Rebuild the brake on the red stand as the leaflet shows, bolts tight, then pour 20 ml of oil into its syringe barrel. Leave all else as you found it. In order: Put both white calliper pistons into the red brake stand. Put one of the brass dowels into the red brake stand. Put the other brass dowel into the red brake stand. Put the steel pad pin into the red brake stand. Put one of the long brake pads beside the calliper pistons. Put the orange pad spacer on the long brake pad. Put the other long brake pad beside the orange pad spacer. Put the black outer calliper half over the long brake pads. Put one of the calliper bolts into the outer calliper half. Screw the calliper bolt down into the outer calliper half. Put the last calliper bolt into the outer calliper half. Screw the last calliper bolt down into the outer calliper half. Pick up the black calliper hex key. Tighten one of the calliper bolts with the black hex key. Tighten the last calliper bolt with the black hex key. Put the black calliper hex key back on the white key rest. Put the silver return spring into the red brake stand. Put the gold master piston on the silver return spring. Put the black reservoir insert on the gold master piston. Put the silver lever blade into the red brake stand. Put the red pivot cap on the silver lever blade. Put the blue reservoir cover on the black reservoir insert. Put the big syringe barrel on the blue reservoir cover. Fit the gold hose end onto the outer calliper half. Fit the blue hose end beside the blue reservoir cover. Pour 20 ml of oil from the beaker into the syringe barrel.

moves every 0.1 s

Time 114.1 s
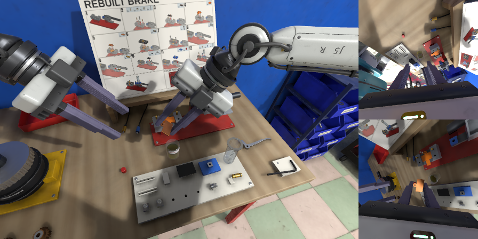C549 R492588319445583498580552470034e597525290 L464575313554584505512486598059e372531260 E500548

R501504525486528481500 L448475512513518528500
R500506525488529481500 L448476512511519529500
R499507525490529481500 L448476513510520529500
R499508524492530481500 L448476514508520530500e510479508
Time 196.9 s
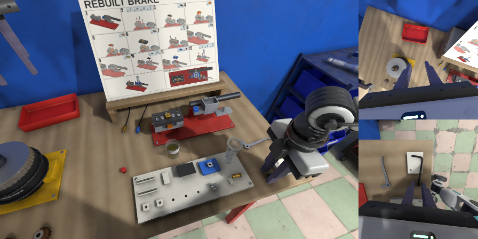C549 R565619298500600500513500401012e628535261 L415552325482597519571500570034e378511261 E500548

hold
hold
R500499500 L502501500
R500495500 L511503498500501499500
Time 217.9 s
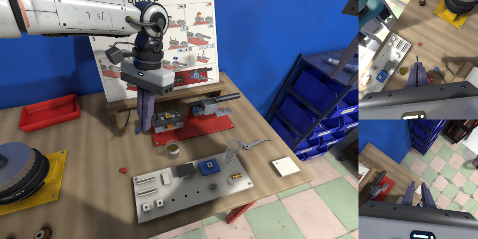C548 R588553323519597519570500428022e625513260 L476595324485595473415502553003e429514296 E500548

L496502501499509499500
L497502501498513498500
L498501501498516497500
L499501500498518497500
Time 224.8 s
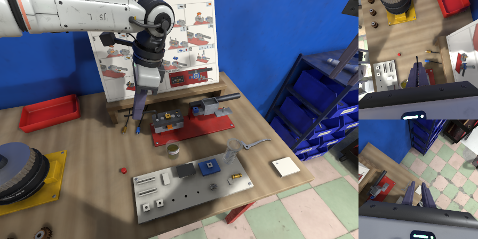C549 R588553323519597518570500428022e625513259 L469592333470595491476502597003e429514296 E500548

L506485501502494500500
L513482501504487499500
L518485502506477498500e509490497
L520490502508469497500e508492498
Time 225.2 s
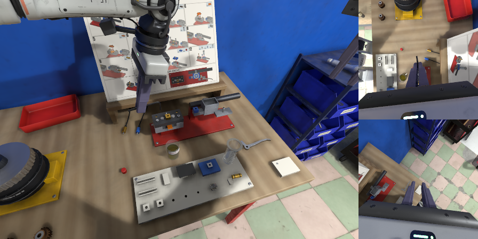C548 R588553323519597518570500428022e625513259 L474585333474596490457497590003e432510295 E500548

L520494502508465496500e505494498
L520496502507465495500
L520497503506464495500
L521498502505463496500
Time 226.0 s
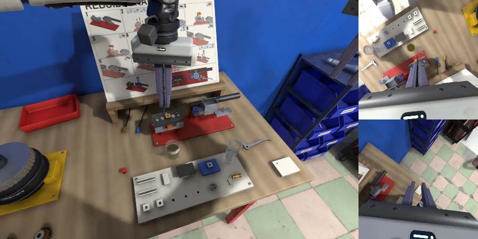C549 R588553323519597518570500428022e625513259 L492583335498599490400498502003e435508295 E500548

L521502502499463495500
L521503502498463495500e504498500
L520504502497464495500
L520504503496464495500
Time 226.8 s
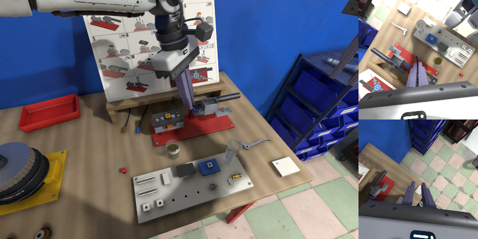C548 R588553323519597518570500428022e625513259 L510587337524596490454503411003e437509295 E500548

L516514502494478496500
L511515501497487498500
L506510501499494499500
hold
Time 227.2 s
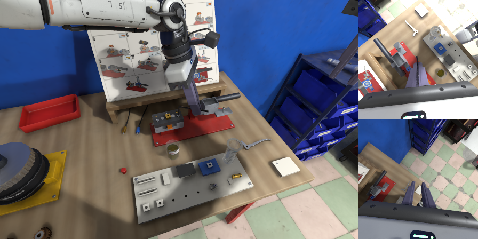C549 R588553323519597518570500428022e625513259 L515592337530595491475499403003e439511296 E500548

hold
hold
L500501500502500500500
L500502500504499500500
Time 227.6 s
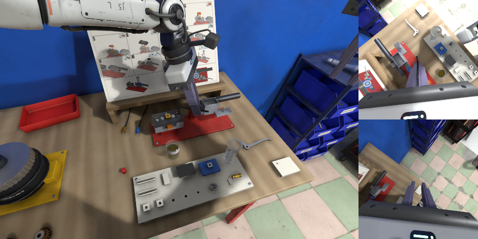C549 R588553323519597518570500428022e625513259 L515593337531595493476501403003e438511296 E500548

hold
L500502500
L500504500
L500506500500501501500
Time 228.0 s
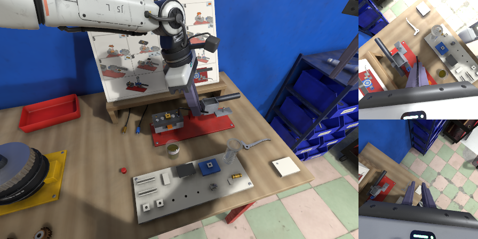C549 R588553323519597518570500428022e625513259 L515594338531595495476502403003e438510296 E500548

L499504498500505501500
L498502496500509500500
L498501495500510499500
L498501495500510500500
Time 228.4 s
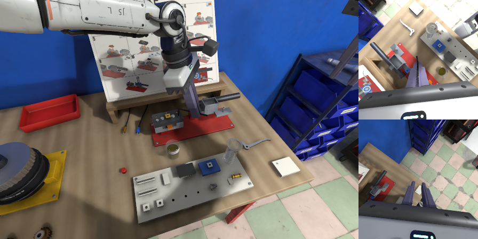C548 R588553323519597518570500428022e625513260 L515595336529595492465503407003e438512296 E500548

L498501495500511500500
L497501495500511500500
L497502495500511500500
L497502495500511500500
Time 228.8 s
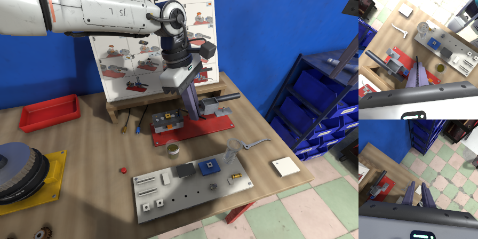C548 R588553323519597518570500428022e625513260 L514595334527595487450503413003e438513297 E500548

L497502495499511500500
L496502495499512500500
L494502493500517500500
L492502492500522499500
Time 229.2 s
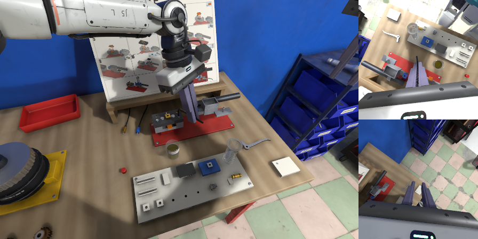C548 R588553323519597518570500428022e625513260 L512595332524595483436503423003e438515297 E500548

L491502492499524500500
L490502492499524500500
L489502493500525500500
L488502494500524500500
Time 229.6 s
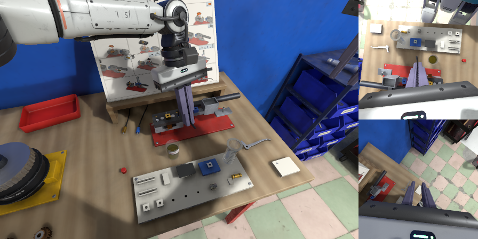C548 R588553323519597518570500428022e625513260 L508595328516595475412503453003e439518298 E500548

L492502497499516500500
L496502499
hold
hold
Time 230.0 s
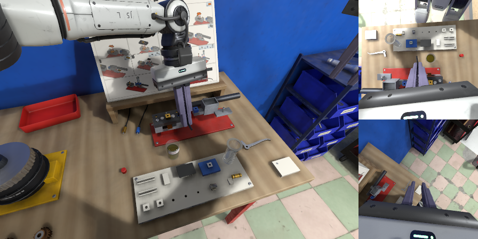C548 R588553323519597518570500428022e625513260 L507595327514595473408503461003e440519299 E500548

L496502499500506500500
L494502498500512500500
L491502498500517500500
L490502498500520500500
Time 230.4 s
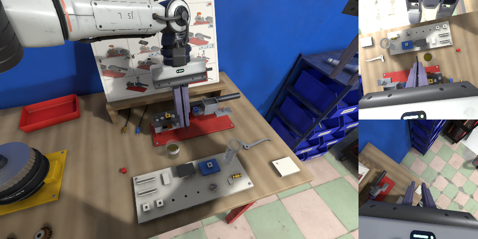C548 R588553323519597518570500428022e625513260 L505595327511595472404503474003e440519299 E500548

L488502498500523500500
L487502499500527500500e508501500
L486502500500530499500e509501501
L487502502500532499500
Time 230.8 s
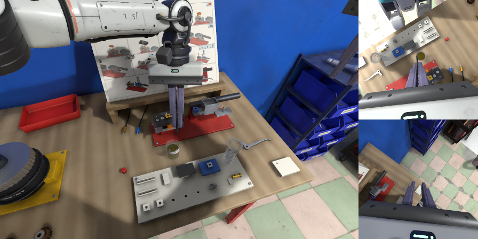C548 R588553323519597519570500428022e625513260 L499595326500595469401504514004e442519299 E500548

L487502503500533498500
L488502504500534498500
L489502504500535498500
L490502505499536497500
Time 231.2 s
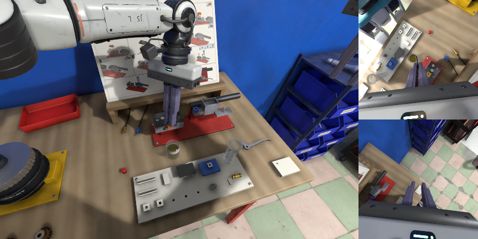C548 R588553323519597518570500428022e625513260 L494595328489595472417507555005e444521299 E500548

L491502506499537497500
L491502507499537497500
L492502507499536498500
L492502508499535498500
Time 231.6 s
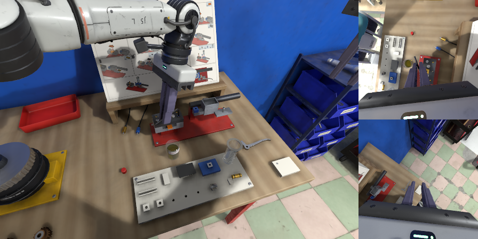C548 R588553323519597518570500428022e625513260 L490595331482595476446510583008e445521299 E500548

L493502509498535498500
L493502509498535499500
L494502510499533499500
L495501510499532499500
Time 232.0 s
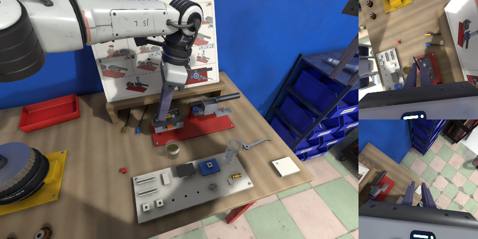C548 R588553323519597518570500428022e625513260 L487595335475596485490513599011e446521299 E500548

L496501509499528500500
L497501507499524500500
L498502505499516500500
L499502503500510500500
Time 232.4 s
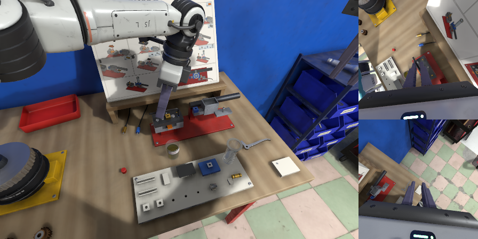C548 R588553323519597518570500428022e625513260 L486595337472595489511515598013e446521299 E500548

L499502501
hold
hold
L498502504499513500500
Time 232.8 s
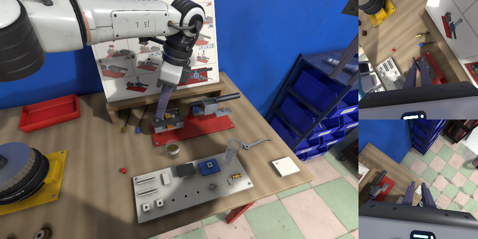C548 R588553323519597518570500428022e625513260 L486595338472596490513514598013e446521299 E500548

L498502507499520500500
L498502509499526500500e501494499
L499502511499530500500e500495499
L499501513499532500500
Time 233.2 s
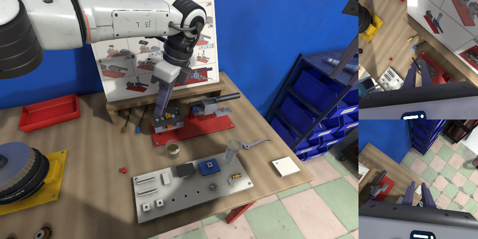C548 R588553323519597518570500428022e625513260 L486595341471596497542516589015e446520299 E500548

L500502514499533500500
L502501514499534501500
L503501513499534501500
L504502513500534500500
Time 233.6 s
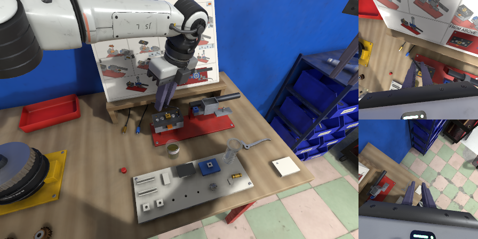C548 R588553323519597519570500428022e625513260 L486595346471595505570518569016e446520299 E500548

L504502513500532500500
L505502512500531500500
L506502511500530501500
L506502510499528501500
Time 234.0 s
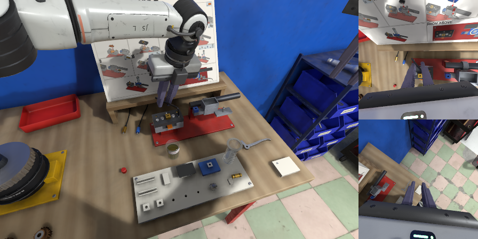C548 R588553323519597519570500428022e625513260 L488595350474596514591519538019e444520299 E500548

L506502509499527501500
L506502508500526501500
L506502507500524501500
L505502506500524501500
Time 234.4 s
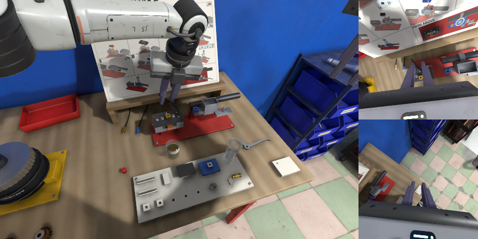C548 R588553323519597519570500428022e625513260 L490595352477596519597520515020e444520299 E500548

L505502506499524501500
L505502505499524501500
L505502505499525501500
L504502503500520501500
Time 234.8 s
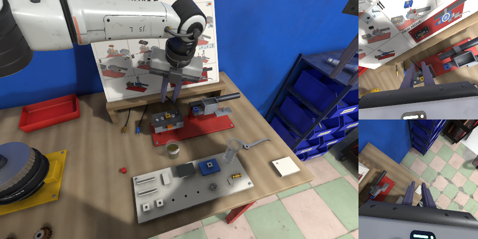C548 R588553323519597518570500428022e625513260 L492595353480596521598521496022e442520299 E500548

L502502502500514501500
hold
hold
L503502502500513501500
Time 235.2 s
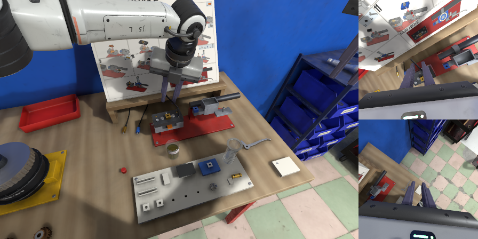C548 R588553323519597518570500428022e625513260 L492595354481596522597521492023e442520299 E500548

L504502503500516501500
L504502503501517501500
L505502503501517500500
L505502504501516500500
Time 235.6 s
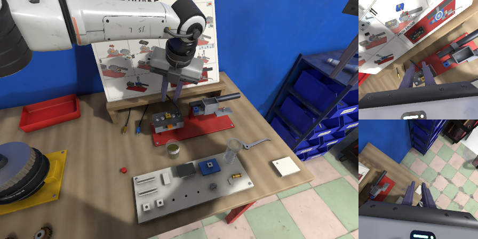C548 R588553323519596519570500428022e625513260 L493595354482596522597522485025e442520299 E500548

hold
hold
L503502503502505499500
L502502502503497498500
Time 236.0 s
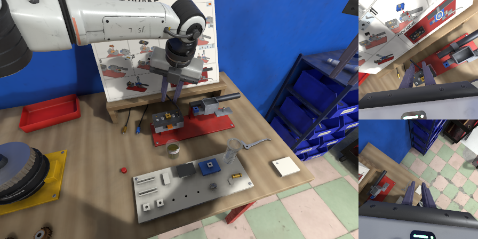C548 R588553323519596519570500428022e625513260 L493595354482596523597522486025e442520299 E500548

L501502501504491497500
L501501500503489496500
L501501500503489496500
L501500500503488496500
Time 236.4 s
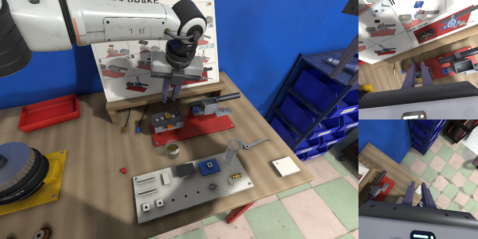C548 R588553323519597518570500428022e625513260 L492595354481595523598517513016e442520299 E500548

L501500499503488496500
L500500499503489496500e498496500
L499500499503490496500
L499500500503488496500
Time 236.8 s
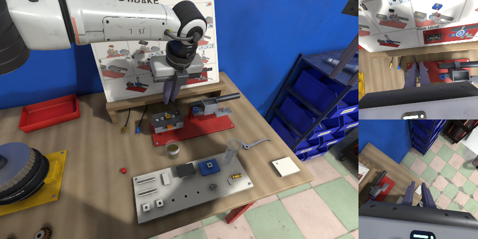C549 R588553323519597518570500428022e625513259 L492595353481595524593510537009e442519299 E500548

L498500499502487496500
L497500499502486497500
L497500499503486497500
L496500498503487498500
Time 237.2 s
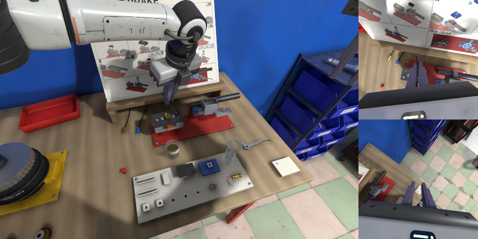C548 R588553323519597518570500428022e625513259 L491595353480595523581503559003e442519299 E500548

L498500499501493499500
L499500501500498500500
hold
hold
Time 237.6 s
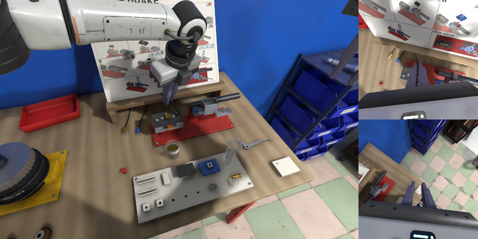C548 R588553323519597518570500428022e625513259 L491595353479595522578503562003e442519299 E500548

R488503499500502501503 L500499501
R475506499501506504500 L500497501
R465509499502516509500 L500496501
R461510498503525515500 L500495501
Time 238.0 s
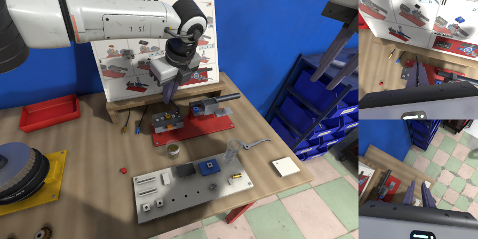C549 R579555323514597518560506421022e623512263 L491594353479595522578503562003e442519298 E500548

R462510498503530518503 L500496500
R466509498502532518503 L500494499500499500500
R468509498500532519503e501502499 L500493499
R468508499498532519500 L501491499500500499500
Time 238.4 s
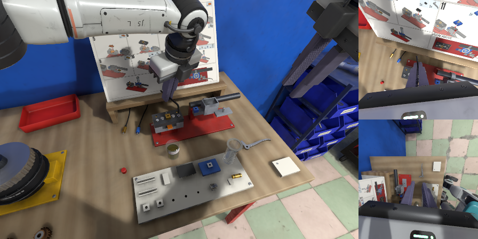C549 R562560322494598518508519402025e622513264 L491591353479595522578502563003e442517298 E500548

R469508499497532519500 L502487493499503496500
R468509499496532519500 L503484485498507492500
R468509498494532519500 L505488478498515486500
R468509498492531519500 L508493472498521480500
